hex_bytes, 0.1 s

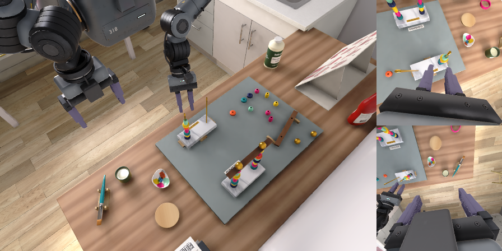R -234 462 350, 0 100 0, -77 0 -64, 94. L -49 721 540, 9 86 -50, -98 0 -18, 30. Base. Camera 894, -5 84 54, 100 6 0

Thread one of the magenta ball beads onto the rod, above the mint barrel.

8008008008008008000007687187FC8197F77D1AEB800800800
